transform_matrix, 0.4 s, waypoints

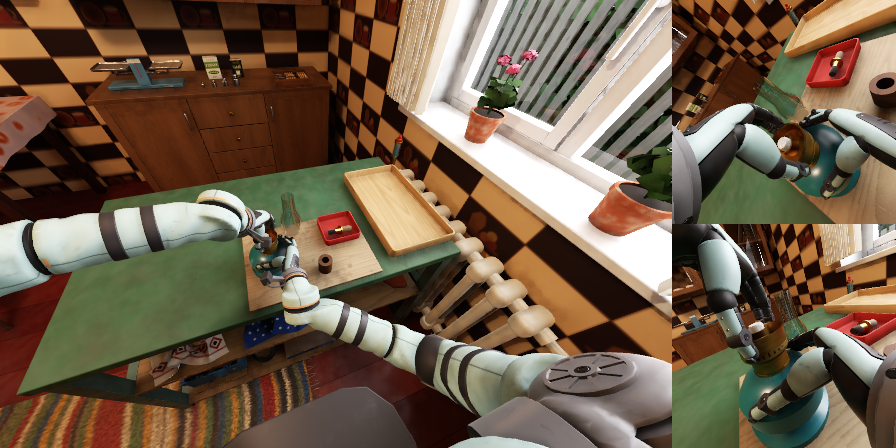R 538 -14 812, 69 61 -40, 69 -71 10, 81, tips 14 -14 102, 18 89 104, 3 90 105. L 541 -9 866, 0 0 -100, -87 49 0, 55, tips 15 -6 105, 18 -74 106, 3 -73 105. Base. Camera 151 -38 1326, 62 -26 -74, -33 -94 5
right matrix: 0.224 0.693 0.685 0.538 0.345 -0.714 0.609 -0.014 0.912 0.100 -0.399 0.812; gripper: 0.081; thumb: 0.014 -0.014 0.102; index: 0.018 0.089 0.104; middle: 0.003 0.090 0.105
left matrix: -0.491 -0.871 -0.001 0.541 -0.871 0.491 0.004 -0.009 -0.002 0.003 -1.000 0.866; gripper: 0.055; thumb: 0.015 -0.006 0.105; index: 0.018 -0.074 0.106; middle: 0.003 -0.073 0.105
base: 0.000 0.000 0.000

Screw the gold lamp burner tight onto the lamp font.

right matrix: 0.231 0.693 0.683 0.540 0.349 -0.714 0.607 -0.015 0.908 0.098 -0.407 0.805; gripper: 0.076; thumb: 0.002 0.020 0.105; index: 0.018 0.088 0.104; middle: 0.002 0.056 0.103
left matrix: -0.496 -0.868 -0.005 0.542 -0.868 0.496 0.004 -0.009 -0.001 0.006 -1.000 0.864; gripper: 0.070; thumb: 0.013 0.002 0.105; index: 0.018 -0.080 0.106; middle: 0.004 -0.080 0.106
